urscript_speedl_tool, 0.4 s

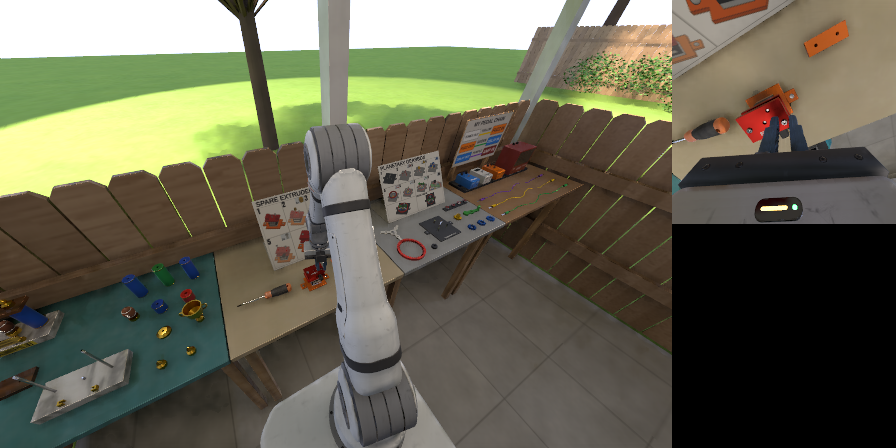R -56 680 547, 0 100 -1, 99 0 11, 14. Base. Camera 768, 0 65 76, 100 0 0

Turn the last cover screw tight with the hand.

speedl(in_tool([0.000, 0.000, 0.000, 0.00, 0.00, 0.00]), a=5)
rq_move(255)
set_base([0.000, 0.000, 0.000])
